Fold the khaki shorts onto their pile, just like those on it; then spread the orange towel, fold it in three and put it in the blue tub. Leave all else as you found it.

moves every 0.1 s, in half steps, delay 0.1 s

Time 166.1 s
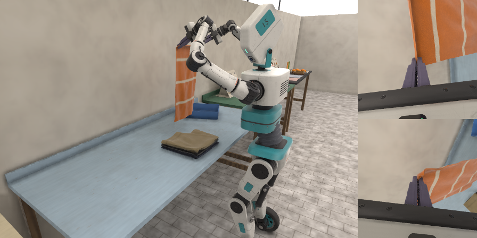C520 R531521691413547517541586471003e646532704 L499521648441549564540587470003e521534548

hold
hold
B499500502
B499500507
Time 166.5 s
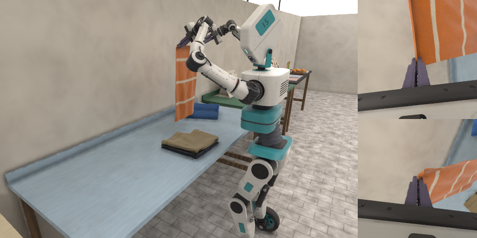C520 R531521691413547517541586471003e646532704 L499521647441549564541586471003e521534548

B498500513
B497500519
B496500525
R498500499 L499498497 B495500532
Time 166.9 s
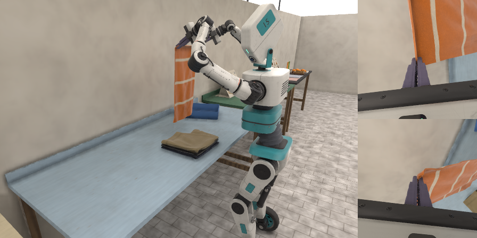C520 R526521685412547512543586473003e641532704 L497521639438549561542586473003e524534541

R498500499 B494500538
B493500543
R501498498 B493499548
L501500498 B492499553
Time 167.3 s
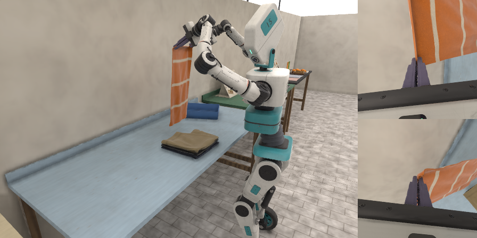C520 R515521666412547498546586480003e627532702 L493521616429549551546587479003e533534525

B491500558
L499500497 B490500563
R499500497 B489499567
B489499571
